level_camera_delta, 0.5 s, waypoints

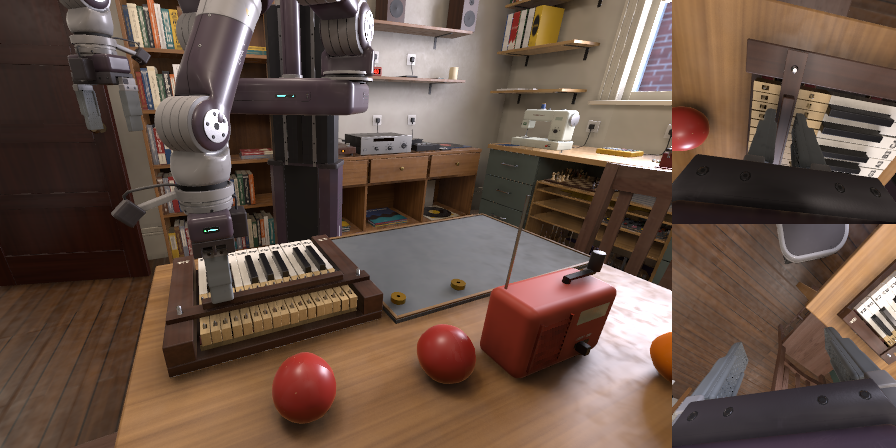R -448 46 661, 0 100 0, 96 0 -27, 94. L -164 251 385, 2 100 0, -39 1 92, 22. Base. Camera 341, 0 36 93, 100 -1 0

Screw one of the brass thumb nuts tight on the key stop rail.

R501500500500500500500 L681483552500473501500 B500500500
